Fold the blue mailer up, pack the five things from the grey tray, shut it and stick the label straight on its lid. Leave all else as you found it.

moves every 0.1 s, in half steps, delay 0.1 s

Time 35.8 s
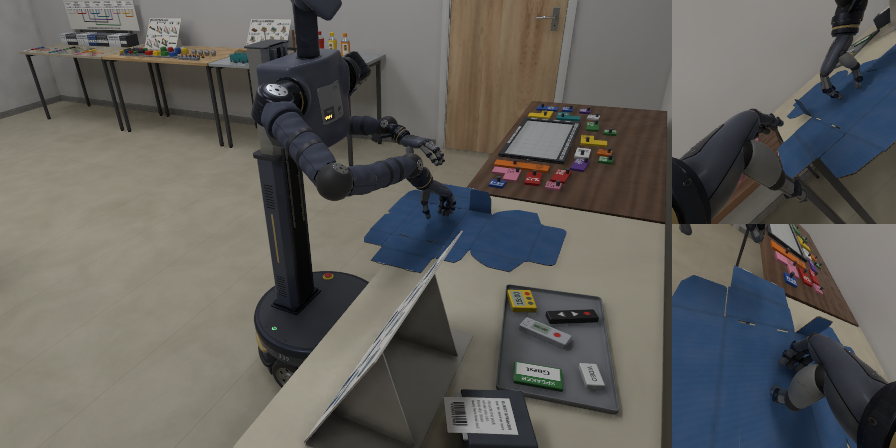C529 R567694612501600501581499558034t515524624i521571625m504574625r488575621l472577609e492629542 L562684674538583460442555560096t515513623i521394624m504393626r487393622l472399604e463651749

R507498498500452500500 L398540457484498485500e522422588
R509498498500458500500 L421538476487500488500e594444610
R508504502500466500500 L429540485485502487500e609474581
R504518501500482500500 L424548488484502485500e585504538
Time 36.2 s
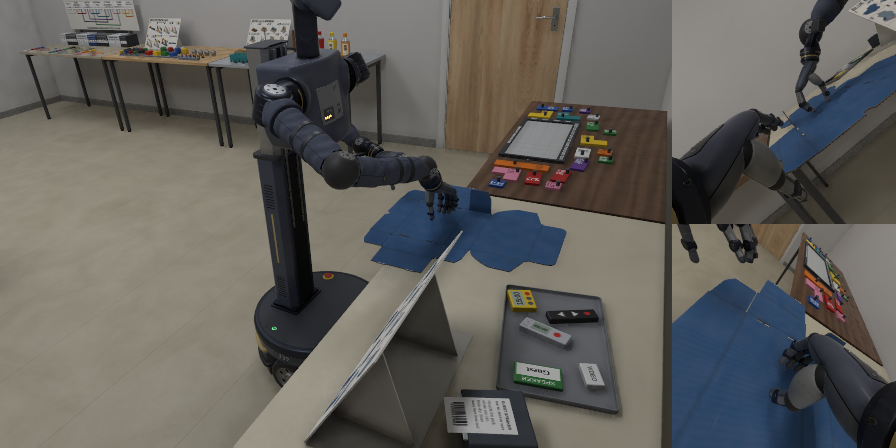C529 R568694612501600501559499581039t515520624i521574625m504574625r488575621l472577609e496624543 L543692667547574452448567552096t515513623i521394624m504393626r487393622l472399604e476639767

R498528499 L415548477482504482500e555532504
R496528499 L421554464482502482500e538556478
R498526499 L435560451484500485500e530574455
L456564439485500487500e513582435
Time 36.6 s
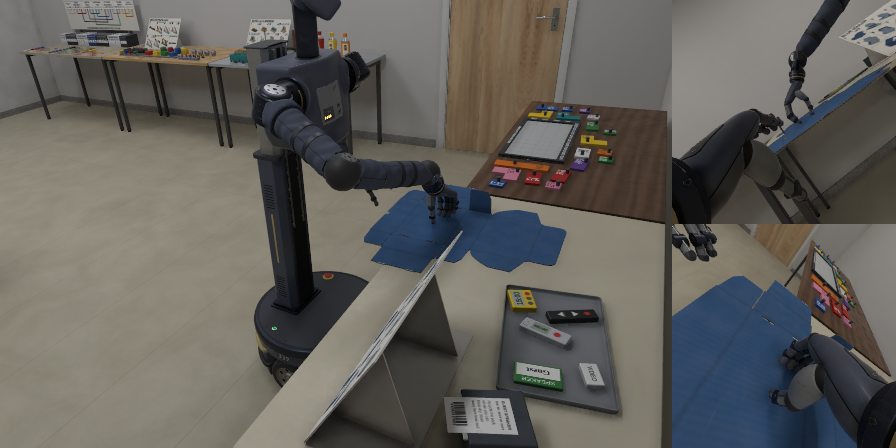C529 R568697612501600501558498582040t516519624i521574625m504574625r488575621l472577609e497626544 L525703660556560443458580543096t515513623i521394624m504393626r487393622l472399604e485649764

R496526499t499501500 L469566428488498490500
R495526496502498501500 L473564423490496491500
L478552435492498493500
Rt499502501 L490528464
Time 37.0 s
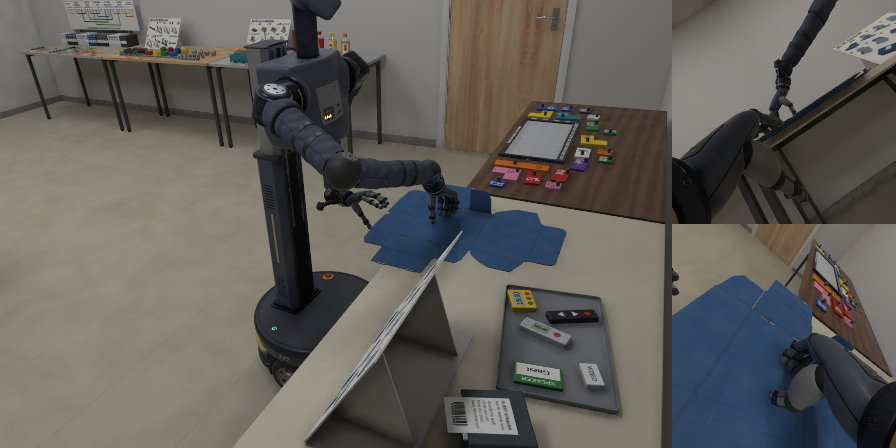C529 R568697612501600501557499582041t516518624i521574625m504574625r488575621l472577609e497626544 L519715646562551440464586536096t515513623i521394624m504393626r487393622l472399604e484662750

hold
hold
Rt498502501
L502500499500500500500
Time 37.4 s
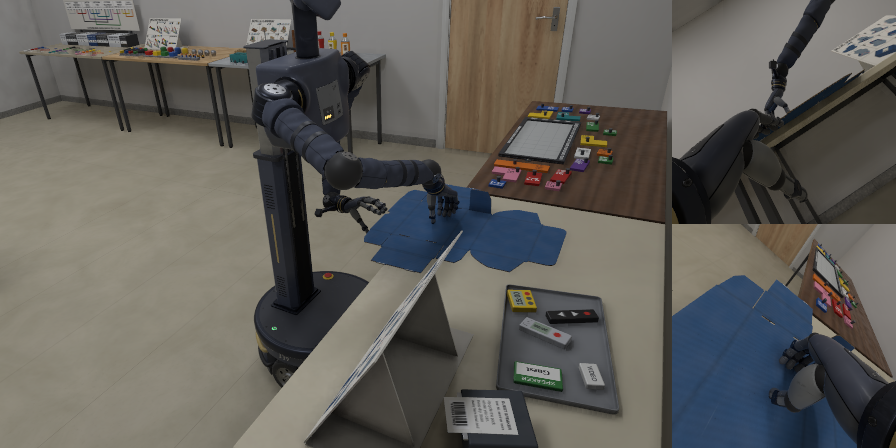C529 R568697612501600500557499582040t516519624i521574625m504574625r488575621l472577609e497626544 L519717643561550439464587535096t515513623i521394624m504393626r487393622l472399604e483666745

hold
Le508502500
Le524506503
Rt498502500 Le538508505
Le543510503
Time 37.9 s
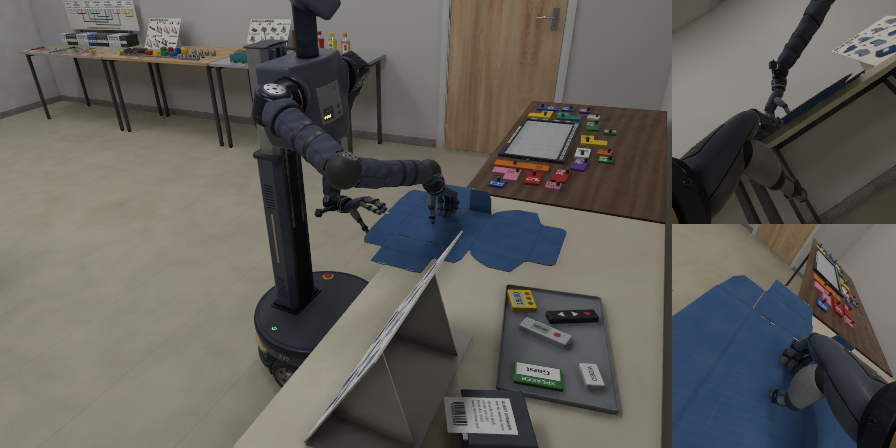C529 R568697612500600500557500582040t515519625i521574625m504574625r488575621l472577609e497626544 L518717643562550439465587535096t515513623i521394624m504393626r487393622l472399604e488667745

Le546510501
L517502491e541512496
L541502475
Rt498502500 L551488469503500503500
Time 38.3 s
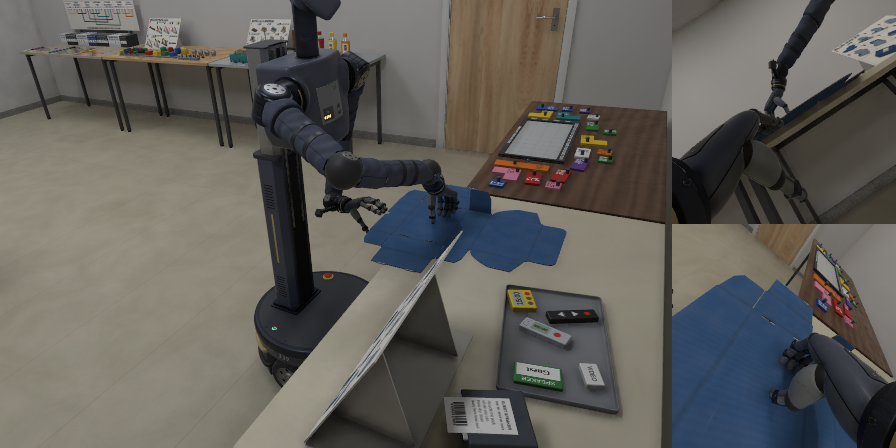C529 R568697612500600500557500582040t515519625i521574625m504574625r488575621l472577609e497626544 L520717643562550439465587535096t515513623i521394624m504393626r487393622l472399604e495669745

L540464477507500506500
Rt498502500 L527446485510500509500
Rt502501500 L525434487512500514500
Rt506501501 L532432483516500517500m500496499r500498499
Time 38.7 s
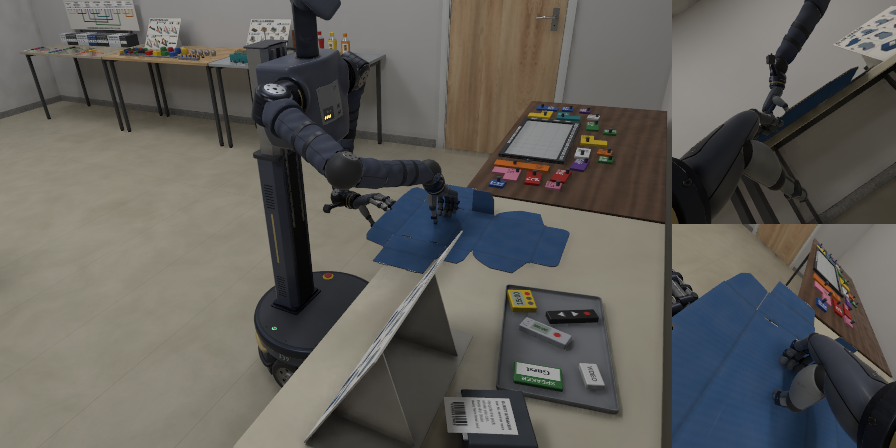C529 R569697612501600500557500582039t509520624i521574625m504574625r488575621l472577609e497626544 L527711638560554441461584538096t515513623i521394624m504397626r487395622l472399604e497668747

Rt507501501 L544436478518500518500r500497499
Rt508501501 L554450472518500518500m499496499
Rt510501501 L560468468518500518500
Rt511501501 L562484466518500518500e487522461
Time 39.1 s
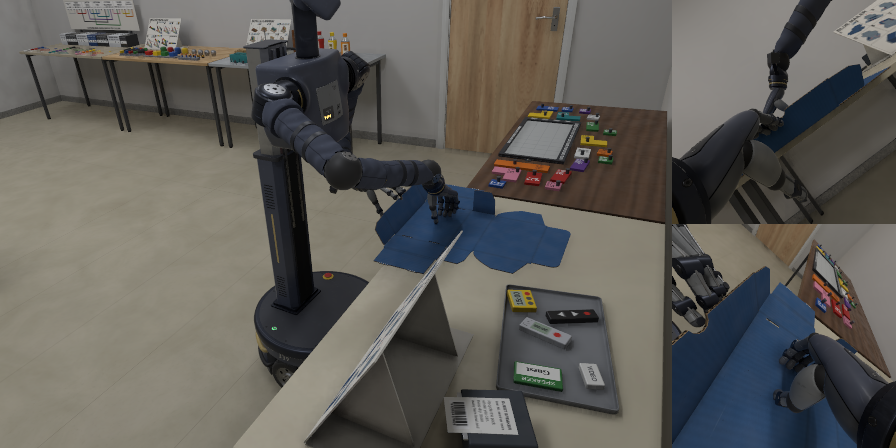C529 R569697612502600500557499582039t509520624i521574625m504574625r488575621l472577609e497626544 L536697634551569449451572549096t515513623i521394624m504393625r488396622l472399604e489666747

Rt512501501i501501500 L565504465519500520500r499496499e529532459
Rt513501501 L559520470518500518500m500500501r499496499
Rt513501501 L542526479514500515500
Rt514501501i500500501 L512516493m500499500r500501500
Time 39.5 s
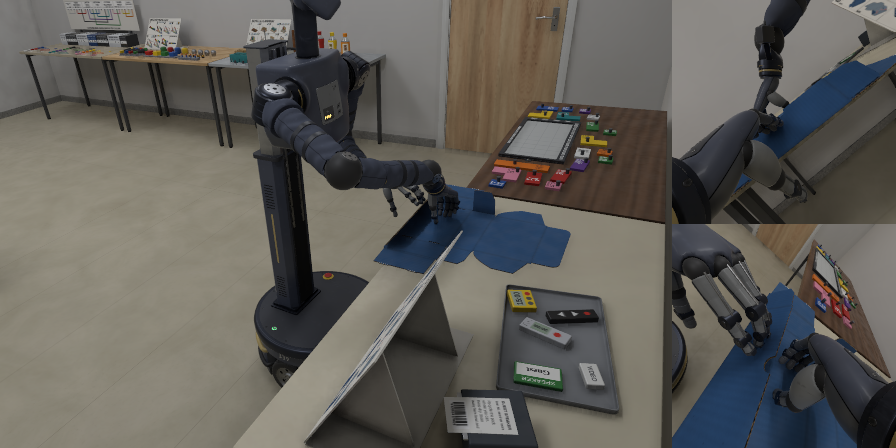C529 R569697612502600500557499582039t510520624i522575625m504574625r488575621l472577609e497626544 L546698628543580457443561556096t515513623i521394624m504394625r487392621l472399604e495671741

Ri499500501 L477498514495500494500
Rt515500501 L454488528486500485500m500498500e431468534
Rt515501501 L442498535484500485500e464466543
Rt515501501 L440514534484500485500e514476544
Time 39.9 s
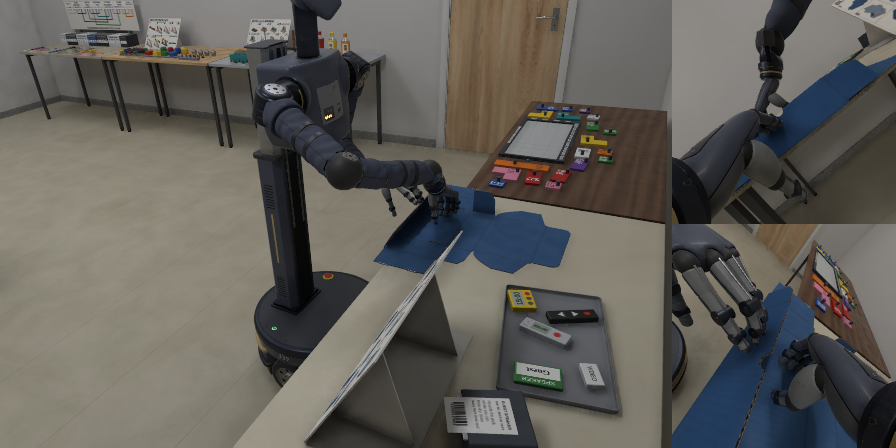C529 R569697612502600500556499583039t512520624i521574626m504574625r488575621l472577609e497626544 L541696631548575453447567552096t515513623i521394624m504392625r487393621l472399604e488666746

Rt515500500 L453516525485500487500m500501500e528486531
Rt515500500i500500499 L478510512
hold
hold
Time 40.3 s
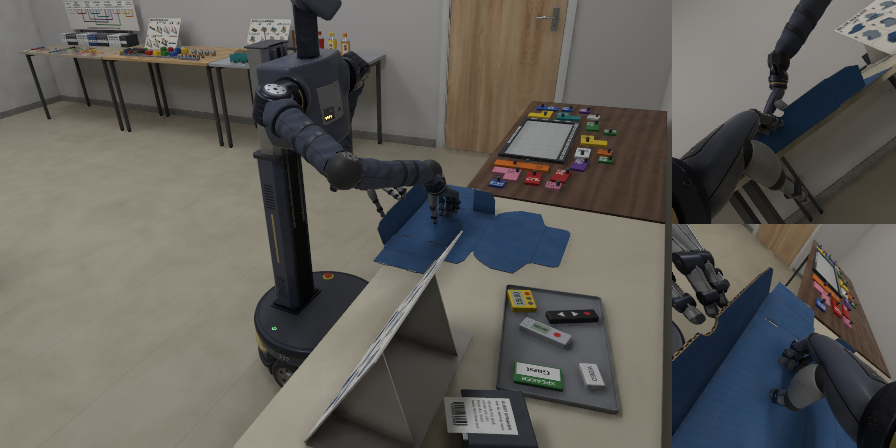C529 R569697612502600500556499583040t515520624i521574626m504574625r488575621l472577609e497626544 L533698635553567448452574547096t515513623i521394624m504393625r487393621l472399604e492664750

L500500500
L503494509500500500500t500489501i500510501m500507500r500507500l500506503
L513476539t500483501i500516501m500513500r500513500l500510505
Rt512499500 L524458568t500486501i500514501m500513501r500513500l500505502
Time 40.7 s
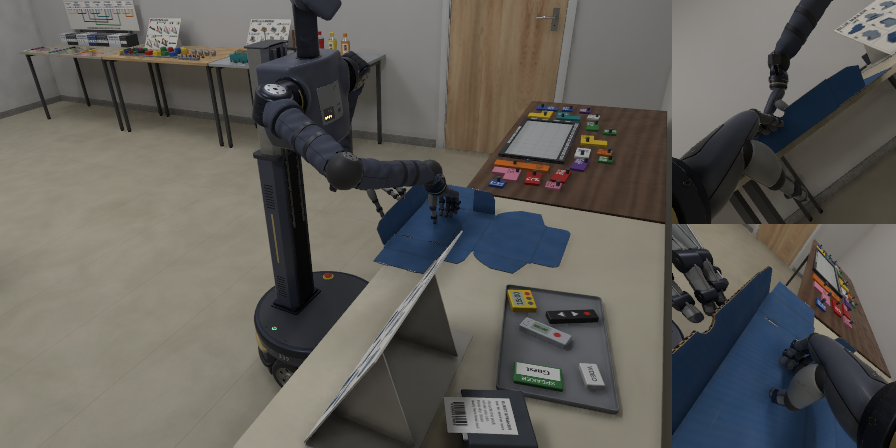C529 R569697611502600500556499583039t516520624i521574625m504574625r488575621l472577609e497626544 L534697637553567448452574547093t515506624i521401625m504397625r487397621l472403606e493662754

L530450582t500494500i500505500m500506500r500506500l500504502
R488522505 L539452587501500504500t500498500i500502500m500505500r500505500
R487512502 L558458593500500515500t500496500m500501500
R488498498 L573462599499500523500t500499500m500503500
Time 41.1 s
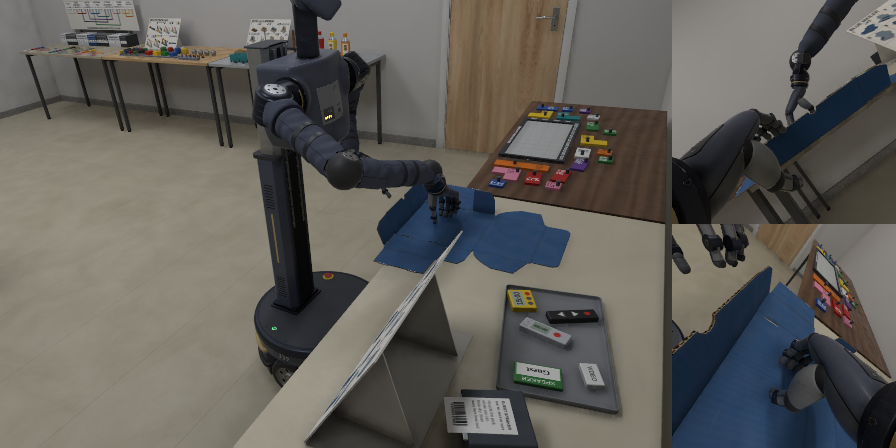C529 R569697612501600500556499583039t518520624i521574625m504574625r488575621l472577609e497626544 L539688653552568448451573547073t515497624i521410625m504407625r488407621l472408608e501650767

R493494496t505499501 L562472577499502523500m500502500
R497492495t497499501 L541484544499500516500
R496494493t490500500 L528492525500498513500
R494496492t489501499 L524494524501498511500e543452504
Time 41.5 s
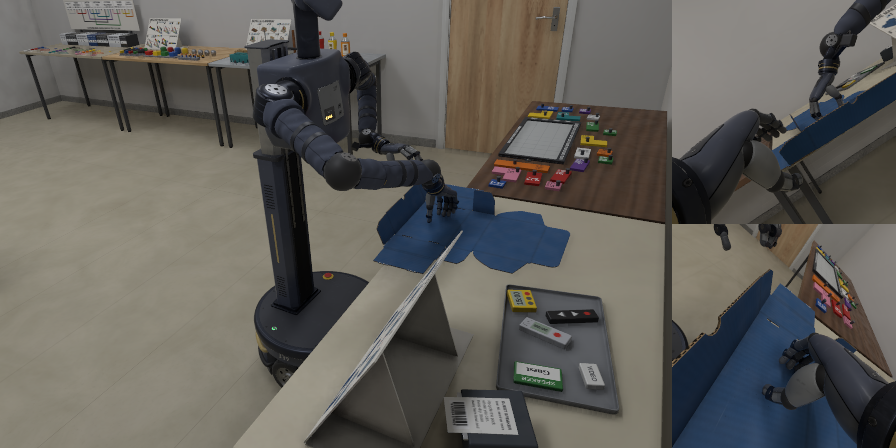C529 R568696611501600501557499582041t526519625i521574625m504574625r488575621l472577609e496625543 L552682669539575447441565547070t515495624i521411625m504410625r488410621l472409608e522626779

R496498493 L526496525501500511500e541450502
R498498493 L526496525500500513500
R498498493 L524496524500500513500
R498496493 L524494524500500513500
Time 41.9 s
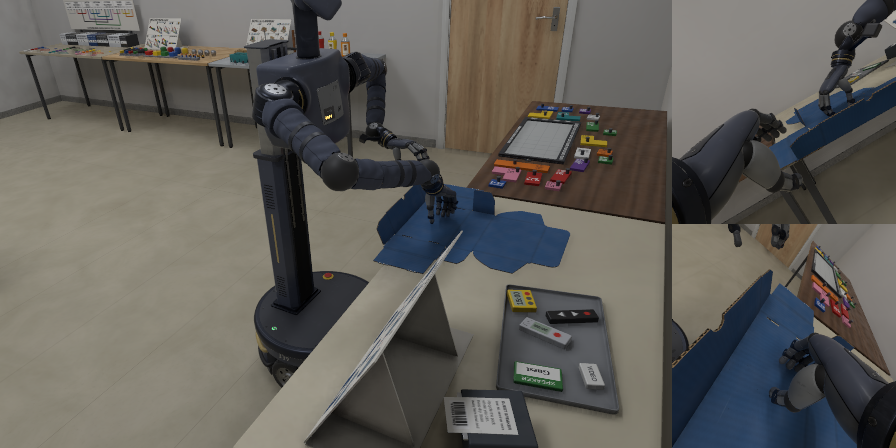C529 R567695609501600501557498582039t516520624i521574625m504574625r488575621l472577609e494625542 L557680675531579447434558547070t515495624i521411625m504410625r488410621l472409608e538610777

R495498490 L526494516499500516500e664412412
R494500484 L529492509500500521500e637410397
R493502481 L533488510501500523500e587414411
R491500483 L532488512501500523500e548416439
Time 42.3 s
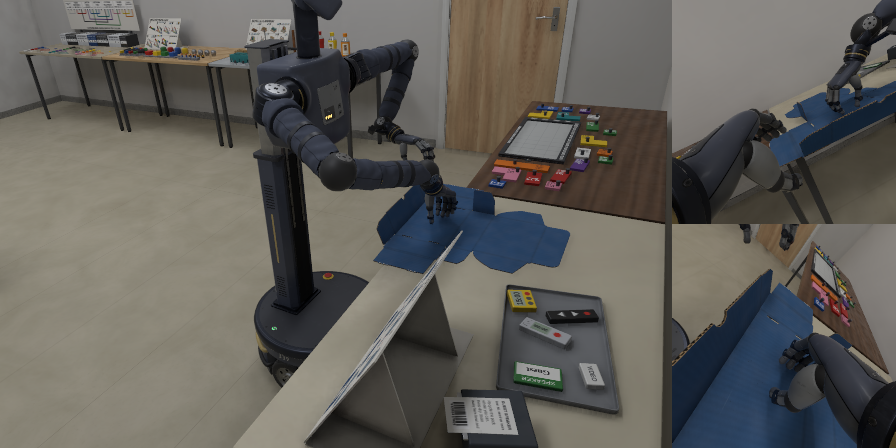C529 R566695607501600501557498582040t516520624i521574625m504574625r488575621l472577609e492625540 L563679678519582446427549548070t515495624i521411625m504410625r488410621l472409608e567591757

R493506489 L530486498501500532500e518420461
R497518497 L529484481500500542500e487432494
R500524500 L525484466501500546500e452466540
R500524500 L520486456501502546500e445502557
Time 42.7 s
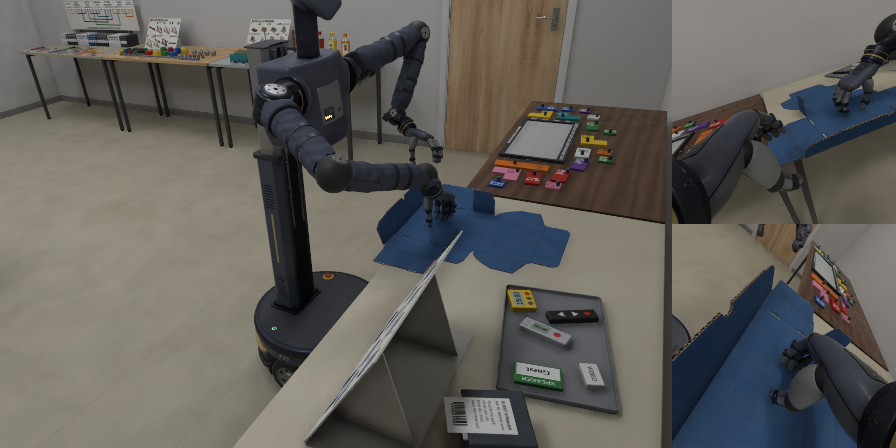C529 R565697605501600502557498582040t516520624i521574625m504574625r488575621l472577609e491625540 L568676677500584446418531548070t515495624i521411625m504410625r488410621l472409608e568579753

R498526499 L520500456500502542500e466538542
Rt498501501 L528524462500502535500e490560526
L527530473499502525500e501558511
Le501526504
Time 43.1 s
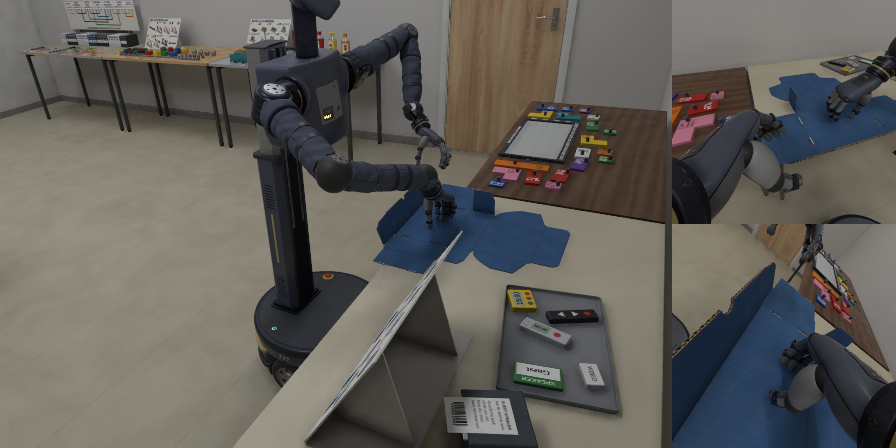C529 R565697605501600501557499582041t516518624i521574625m504574625r488575621l472577609e492625540 L572677667471579446413502549070t515495624i521411625m504410625r488410621l472409608e561588763

Rt498502501m500501500 L505504497501500502500
Rt497503501i500500501
hold
Le494508505
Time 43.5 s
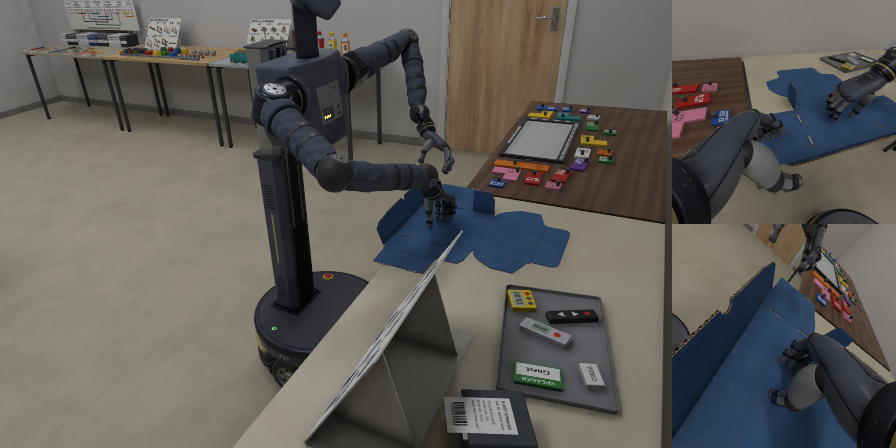C529 R565697605500600500557500582041t516519625i521574626m504575625r488575621l472577609e492625540 L573678667469578446413500549070t515495624i521411625m504410625r488410621l472409608e561588763

Rt497502500 Le488514513
Rt496503500 Le485518516
Ri500501499 Le485518514
Le486518512
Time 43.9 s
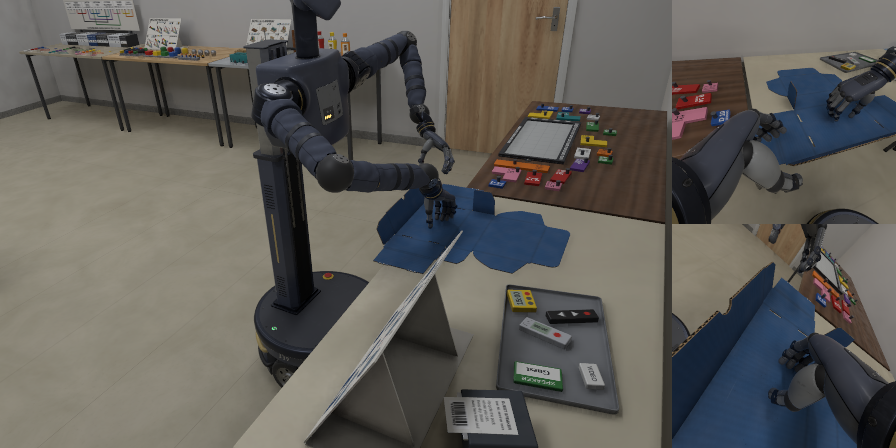C529 R565697605500600500557499582041t516518625i521574626m504575625r488575621l472577609e492625540 L573678667469578446413500549070t515495624i521411625m504410625r488410621l472409608e558592766

hold
Le486516511
Rt496503499
Le487516509
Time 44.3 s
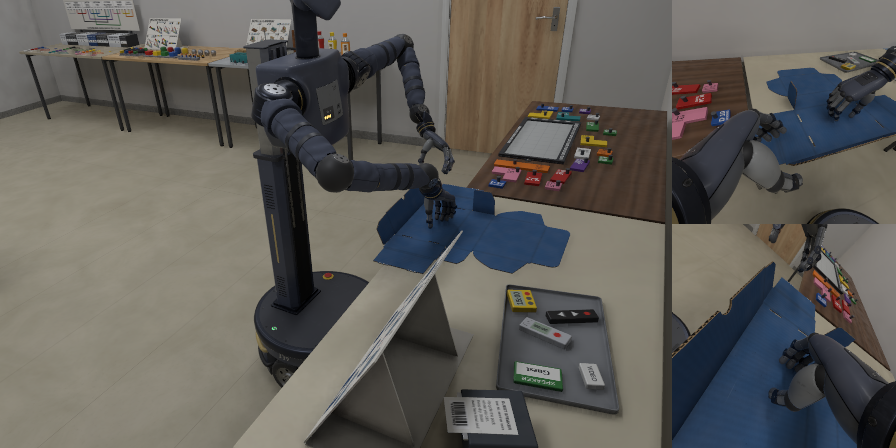C529 R565697605500600500557500582041t516519625i521575625m504575625r488575621l472577609e492625540 L573678667469578446413500549070t515495624i521411625m504410625r488410621l472409608e556594768

hold
Rt495504500e493516502 Le491512508
Ri500500501
L504510495
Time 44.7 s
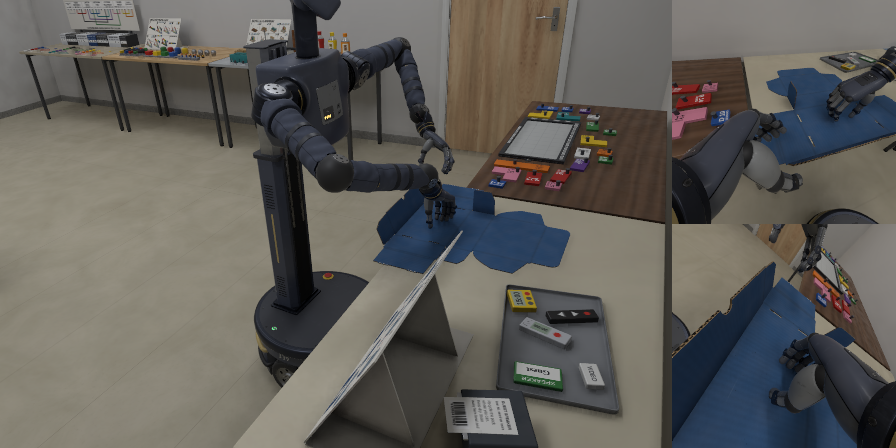C529 R565697605500600500557500582041t516519624i521575625m504575625r488575621l472577609e492625540 L573678667469578446413500549070t515495624i521411625m504410625r488410621l472409608e554597770

Re493516502 L505536489e483566509
L507558483
Rt495504500 L507566477500502500500
L506564475500504500500
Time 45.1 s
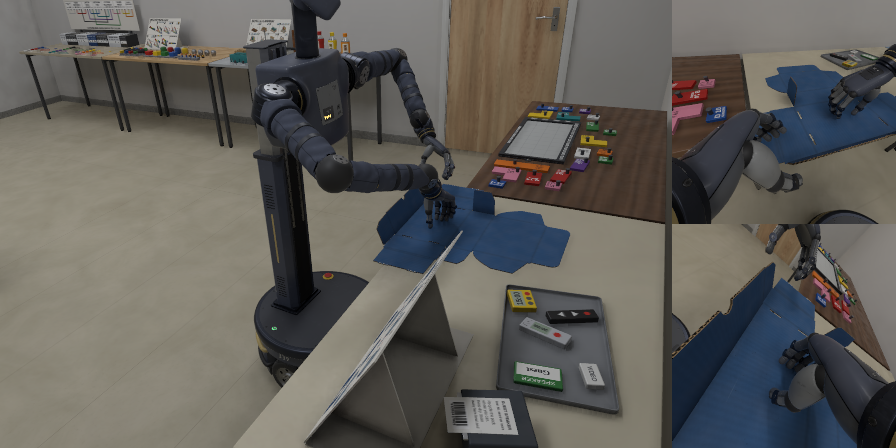C529 R565697605500600501557499582041t515519624i521574626m504575625r488575621l472577609e491626540 L573687664469578446413500549070t515495624i521411625m504410625r488410621l472409608e550615770

Rt495505500 L510536461
L516506455
L528490456
L539486462
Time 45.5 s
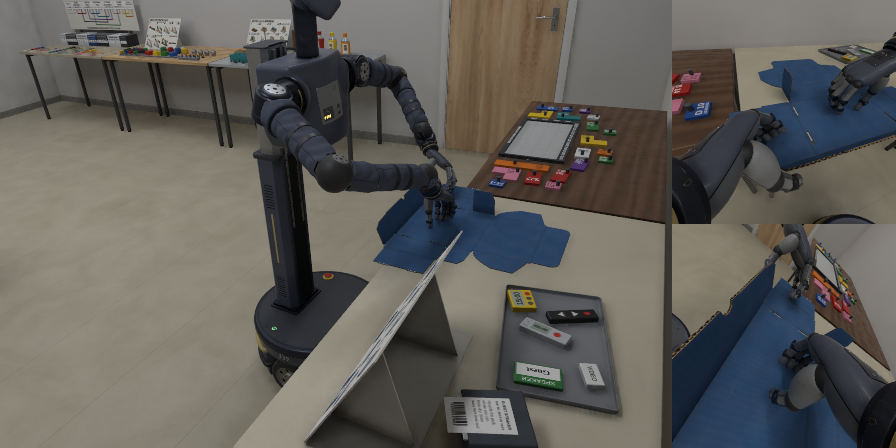C529 R565697605500600500557499582041t515519625i521574626m504575625r488575621l472577609e492626540 L574693657468578446414500551070t515495624i521411625m504410625r488410621l472409608e551624767

L539484460
Rt494505499 L532486455
L519488451
L503488449
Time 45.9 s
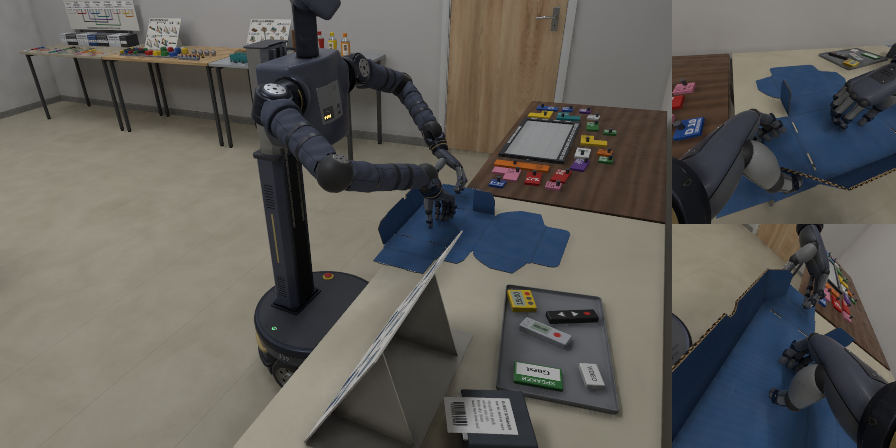C529 R565697605500600500557500582041t515519625i521574626m504575625r488575621l472577609e492625540 L582689647468578446414500551072t514497624i521411625m504410625r488410621l472409608e557631759

L486492448t502498501
L475494453
L465500458
L458504465t503499500
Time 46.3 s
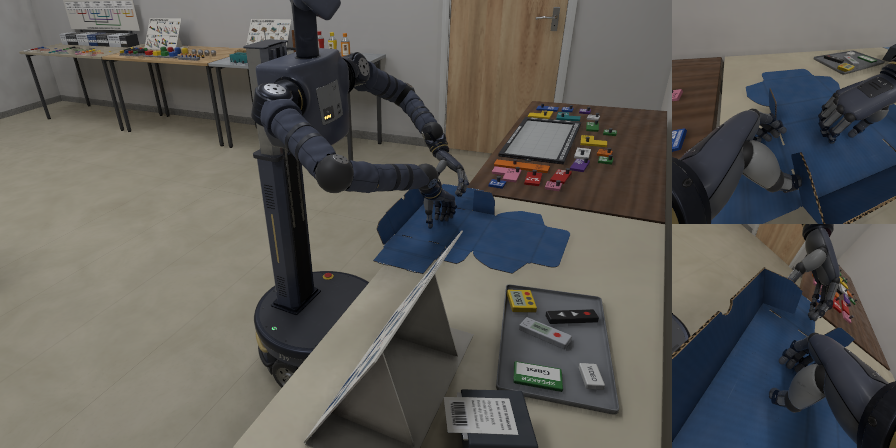C529 R565697605500600501557499582041t515519624i521574626m504575625r488575621l472577609e491626540 L578687637468578446414500551070t513496625i521411625m504410625r488410621l472409608e557640753

Ri501500499 L456510472
Rt494506499 L457514483
L467516492t502501500
L480514498t501502500
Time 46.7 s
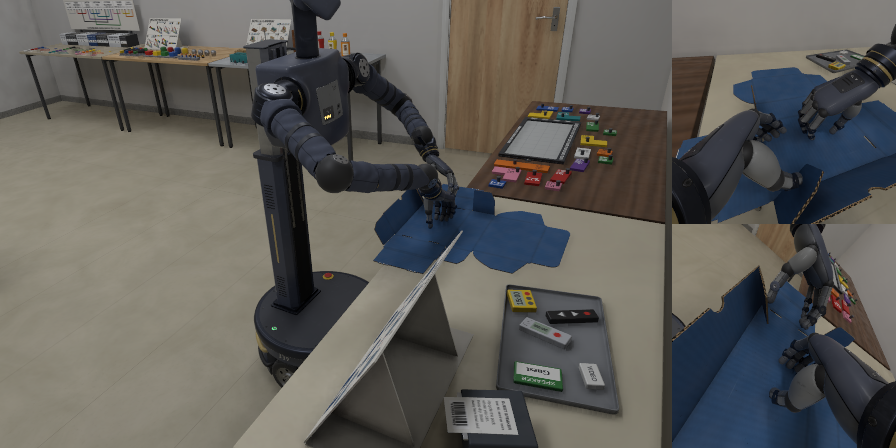C529 R565697605500600500557500582040t515519624i522574625m504575625r488575621l472577609e492625540 L568688632468578446414500551068t516494625i521411625m504410625r488410621l472409608e553647751

Rt494505500i499500501
L501504498t500503500
Rm500499501
Rm500499500
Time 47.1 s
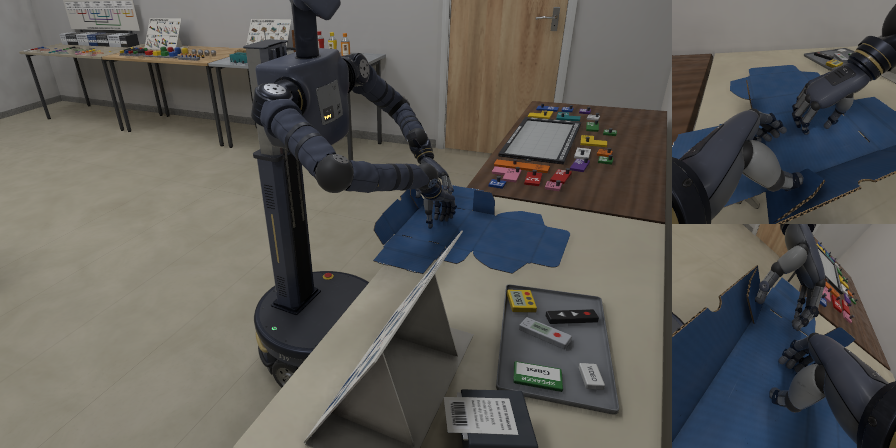C529 R565697605500600500557500582040t515519624i521574625m504575625r488575621l472577609e492625540 L566689632469578446414500551069t516494625i521411625m504410625r488410621l472409608e552648751

Lt500503499
Ri500501500
Lt499503499
L505504497t499502500
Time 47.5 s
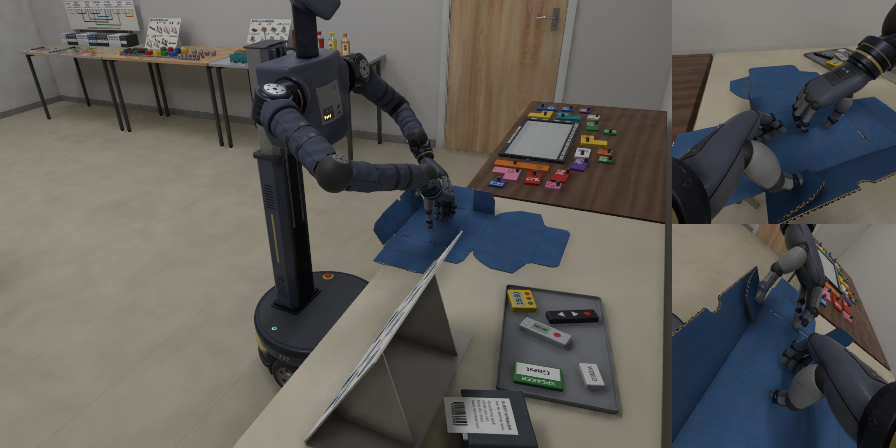C529 R565697605500600500557500582040t515519625i521574625m504574625r488575621l472577609e492625540 L566690632468578446414500551071t516496624i521411625m504410625r488410621l472409608e552648751

hold
Ri500501500 Lt499501500
hold
Rt495505499 Lt498500500
L518494497
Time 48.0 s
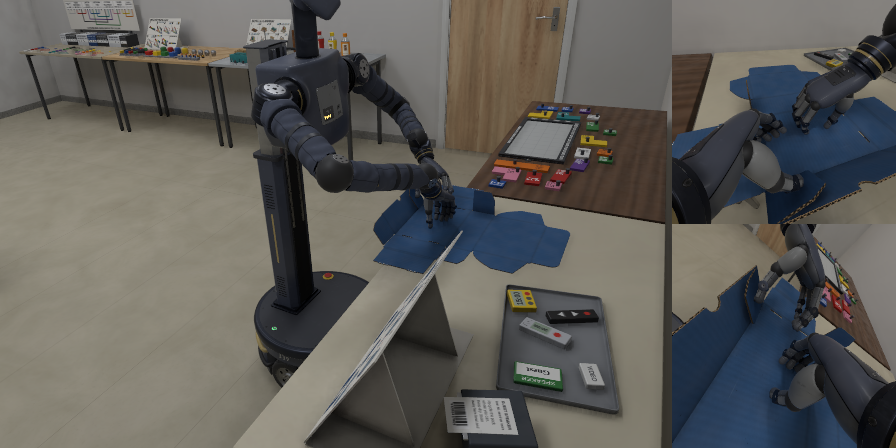C529 R565697605500600500557500582039t515519625i521574625m504574625r488575621l472577609e492625540 L566690632468578446414500551072t516497624i521411625m504410625r488410621l472409608e552648751

Ri500502500m500501500l500501500 L542478498e528476498
R500502487t495495500i500511500m500509500r500509500l500509500 L549464504e534462504
R500464471503502497500t495492500i500514500m500510500r500510500l501508500 L538454513e525456514
R498438449509508492500t499489500i500512500m500509500r500508500l501505500 L518444522t501499500e514452523
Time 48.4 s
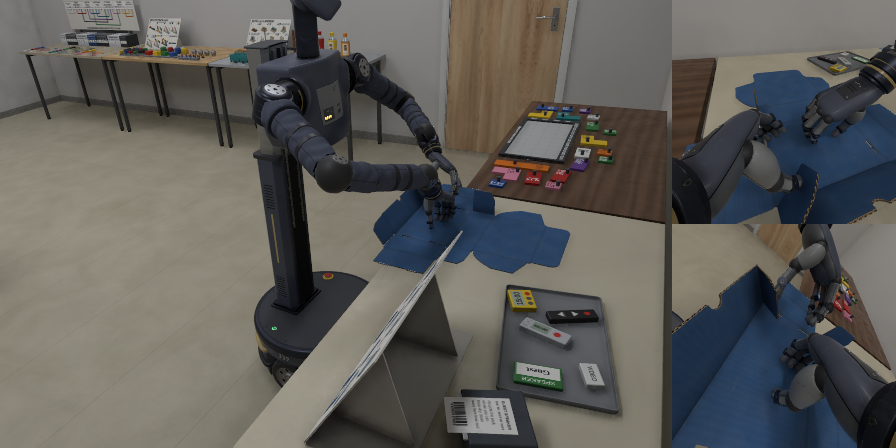C529 R565694602501600501558499582051t511516624i521584625m504581625r488582622l472584609e489624538 L574683633468578446414500551071t514497624i521411625m504410625r488410621l472409608e557641752

R485436431512512487500t503493500i500502500m500504500l500503500 L499440531e507446531
R475454415518516482500t504496500i500497500m500501500 L490440533
R473470408520518481500t504498500 L491442531l500499500
R474478405520518481500 L487462502510500495500t500502500i500498500m500498500r500498500l500497499
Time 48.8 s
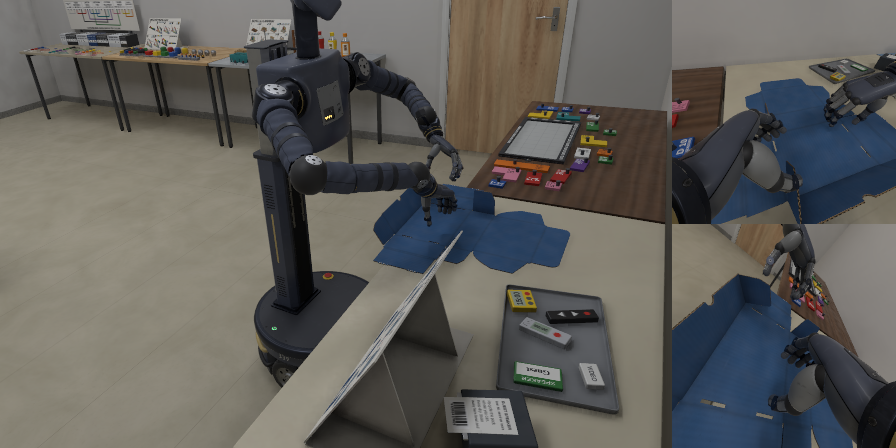C529 R561683585513598512565482574060t514509624i521585625m504585625r488585622l472587609e470622529 L573669640469578446414500551070t515496624i521411625m504410625r488410621l472408608e558629759

R474478405521518479500t501500500 L479486460525500485500l500498499
R472480404521520479500 L471502429535500479500t500502500i500498500
R473480402520520481500e415510497 L470504418539500476500
R483486405521518477500 L470506418539500476500
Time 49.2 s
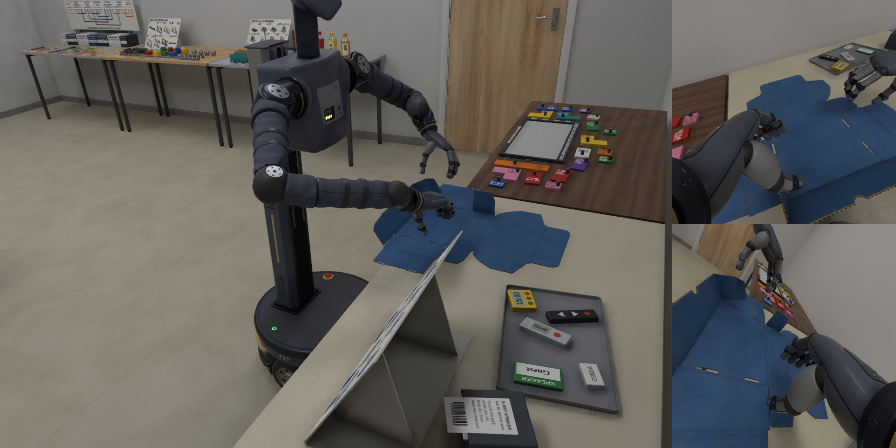C529 R557679567529593522570464561060t515509624i521584625m504585625r488585622l472587609e454625527 L569668631478590462414500550074t515497624i521409625m504408625r487408621l472407608e564641745

R497492411525518472500 L469506422539500476500
R519508424527518466500 L471518424538500478500l500501500e522522335
R545524440527516460500e517606553 L472534427536500477500e506510356
R554548466524512463500e545624574 L479556446526500483500l500499500e491512405
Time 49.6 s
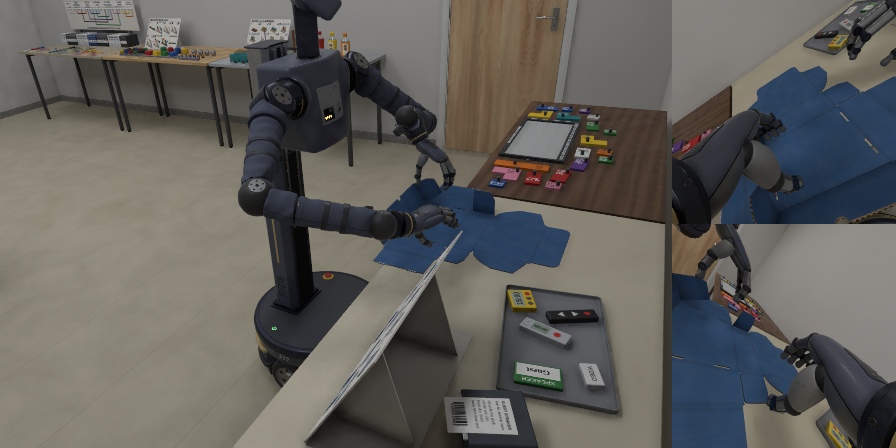C529 R561678548556576534564435541060t515509624i521584625m504585625r488585622l472587609e445640534 L563673613497600493414501550075t515498624i521409625m504408625r487408621l472408608e571651701

R549572490518508474500e558614584 L490576472513500491500l500499500
R532560505511504484500e547576564 L498588493505500497500
R514530510e522532532 L499592502
L498572501
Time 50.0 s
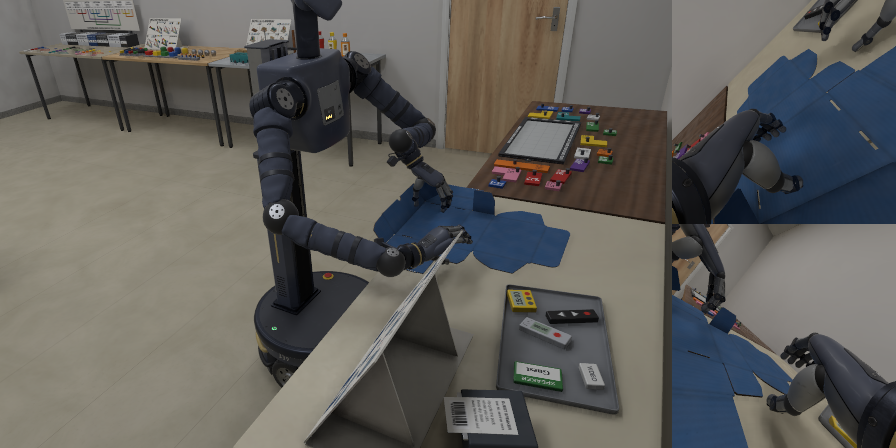C529 R568688547567564538556423532060t515509624i521584625m504585625r488585622l472587609e454656546 L562689610501600500414501550075t515498624i521409625m504408625r487408621l472407608e568655697

L498542499
L500522500
R502500501 L502518501
L500514500
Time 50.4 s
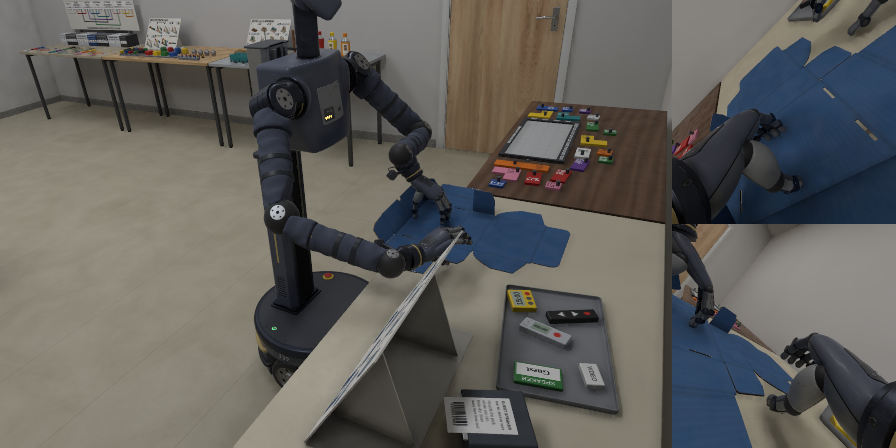C529 R568688547567564538556423532060t515509624i521584625m504585625r488585622l472587609e454657547 L562697610501600499414502551075t515498624i521409625m504408625r487408621l472407608e565658700

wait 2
Lt501499501
L499514504501500498500m500499501
R502500501
hold
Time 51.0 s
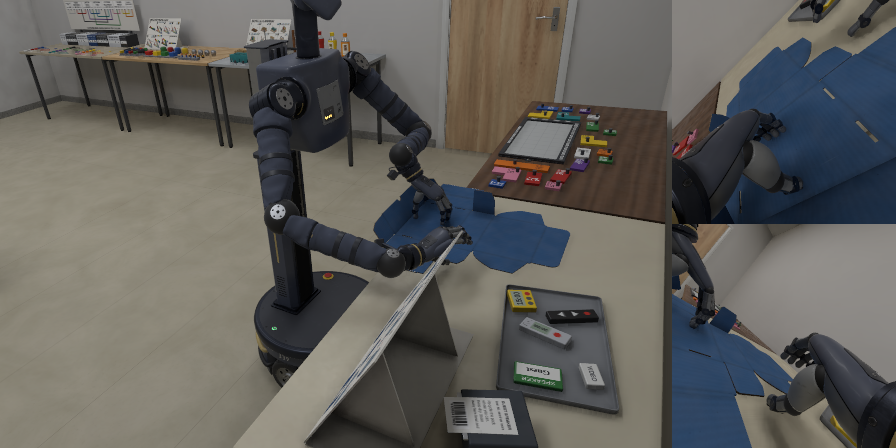C529 R568688547567564538556423532060t515509624i521584625m504585625r488585622l472587609e455657547 L562697609501600499414501551075t514499625i521409625m504409625r487408621l472407608e565658700

Lt502499500
hold
R502502499
Lt502498501
R502500501 L497514503497500495500
L497512503495500490500
R502502501e500508508 L494512505494498486500t502498500
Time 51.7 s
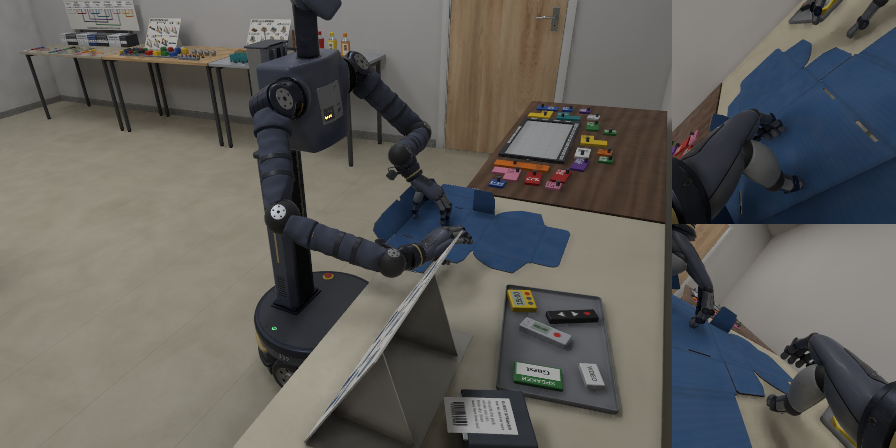C529 R568688547567564538556423532060t515509624i521584625m504585625r488585622l472587609e455657547 L562697609504600497414505551075t514499625i521409625m504409625r487408621l472407608e564658700

R502502501e501512511 L494512505493498483500m501498500
Re500508508 L494512505491500483500t501497500i500502500m500501500
R503500503 L496512505491500483500t501493501i500504501m500502500
L496512505491500483500t501494501i500503500
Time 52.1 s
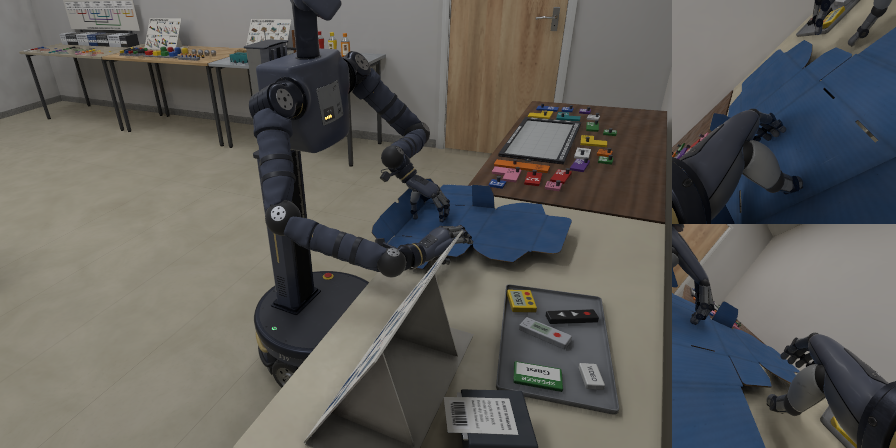C529 R568688547567564538556423532060t515509624i521584625m504585625r488585622l472587609e455658548 L561696610514599492415516550075t514498624i521410625m504408625r487408621l472407608e563659701

R502502501 L497512503491500481500t501496501i500501500
R508502509 L499514502494500486500t501498500i500499500m500501500
R516502524 Lt501499500i500498500
R521502534 Li500498500
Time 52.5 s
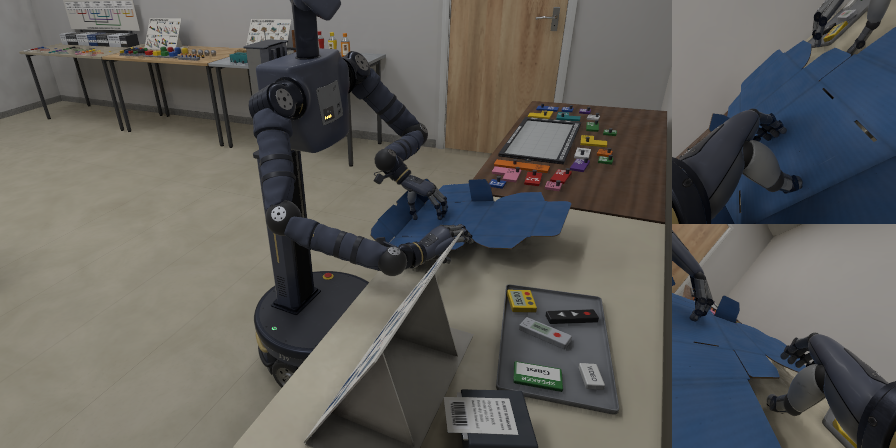C529 R570688550567564538556423532060t515509624i521584625m504585625r488585622l472587609e456659549 L560695610523596486417527549074t513498624i521411626m504409625r487408621l472407608e562661703

R523502534
R519496527 Lt502499500
R512486516
R508482509 L504516501503498503500t502500500
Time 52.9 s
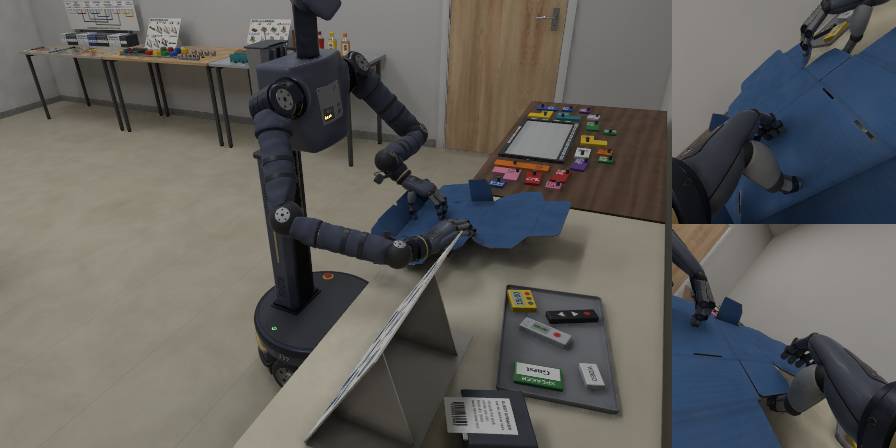C529 R573687556567564538556423532060t515509624i521584625m504585625r488585622l472587609e457660551 L560695610523596486417526549074t514498624i521410626m504409625r487408621l472407608e562661703

R508482509499500502500 L506518500507498511500i500499500m500499500e506494495
R509482513499500504500 L509520498510500516500
R512484516498500506500 L509520498511500518500
R514486517496500505500 L506522500511500518500
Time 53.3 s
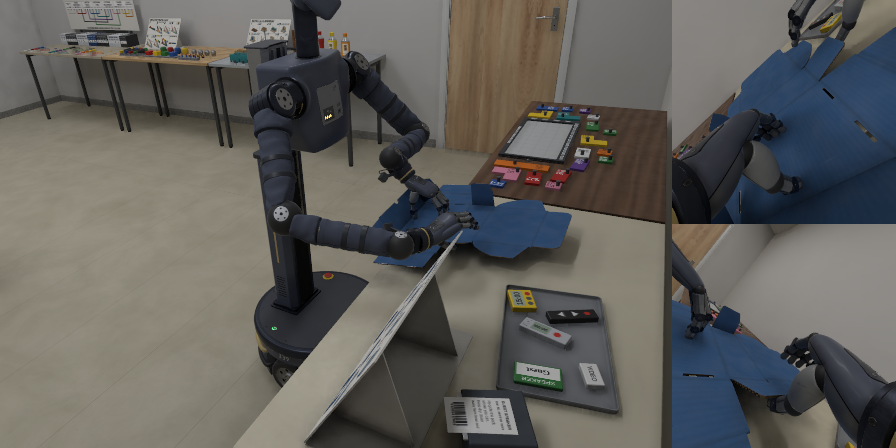C529 R575683559565566537558425533061t514508624i521584625m504585625r488585622l472587609e456658549 L561696610511599493414513550075t514499624i521409626m504409625r487408621l472407608e564659701

R512486514496500507500t501502500e503482482 L506524500511500518500
R518484524495500511500e507474475 L504522501509500513500
R530480540492500514500e521466473 L501520502505498506500
R536484553492500514500e531464474
